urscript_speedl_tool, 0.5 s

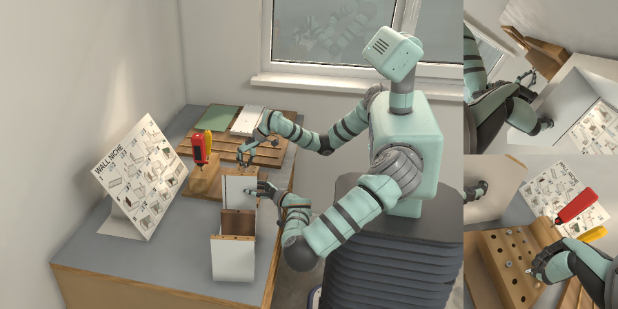R 43 816 1253, 0 100 0, -100 0 -9, 2, tips 12 33 104, 20 47 105, 5 47 104. L 40 801 1076, -99 -5 11, -11 0 -99, 11, tips 13 -23 104, 20 -47 105, 5 -47 105. Base. Camera 912, -1 52 85, 100 2 0

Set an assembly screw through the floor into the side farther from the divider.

speedl(in_tool([0.001, 0.001, -0.089, 0.00, 0.00, 0.00]), a=5) # right
rq_move(255) # right
set_thumb([0.000, 0.003, 0.000]) # right
set_index([0.000, 0.000, 0.000]) # right
set_middle([0.000, 0.000, 0.000]) # right
speedl(in_tool([-0.029, 0.001, 0.052, -0.01, 0.40, -0.01]), a=5) # left
rq_move(255) # left
set_thumb([0.000, 0.000, 0.000]) # left
set_index([0.000, 0.003, 0.000]) # left
set_middle([0.000, 0.000, 0.002]) # left
set_base([0.000, 0.000, 0.000])
